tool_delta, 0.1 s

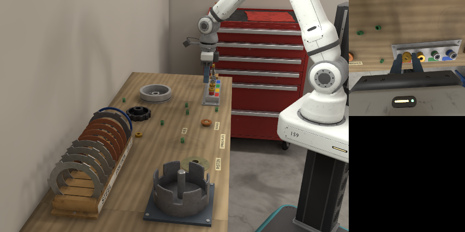R 133 570 1513, -1 100 -1, 14 1 99, 24. Base. Camera 666, 0 44 90, 100 0 0

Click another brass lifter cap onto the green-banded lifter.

R485554500499500500476 B500500500
